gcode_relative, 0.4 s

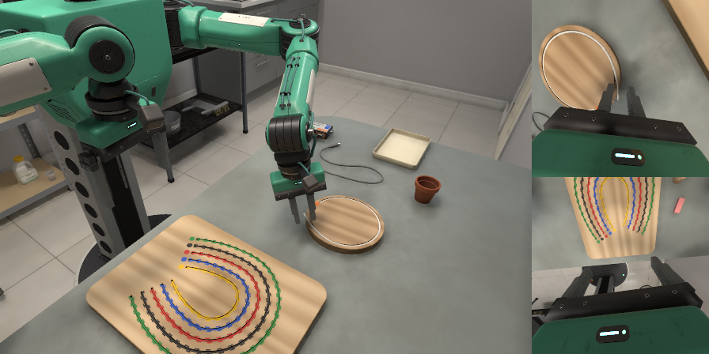R 457 -270 232, 0 0 -100, 0 -100 0, 110. L 658 -12 37, 23 3 -97, -79 -58 -21, 25. Base. Camera 859 -543 563, -40 70 -60, 87 50 0

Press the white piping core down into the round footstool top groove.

T2 G91 G1 X5.9 Y-17.0 Z2.9 A-4.7 B10.0 C8.2 S25.4
